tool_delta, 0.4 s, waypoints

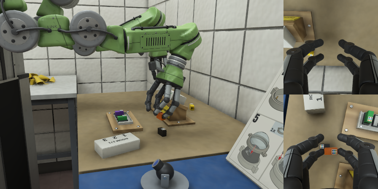R 52 227 714, -36 91 -20, -47 0 88, 27, tips 18 -21 147, 18 22 146, -18 23 147, -18 -22 147. L 85 173 1041, 13 99 4, -26 0 96, 30, tips 18 23 146, 18 -23 147, -18 -23 147, -18 23 147. Base. Camera 303, 0 24 97, 100 -1 0

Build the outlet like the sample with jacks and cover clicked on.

R533555512465501573501t500500500i500500500m500497499r500502500 L500500500500500500499t500500500i500500500m500500500r500501500 B500500500
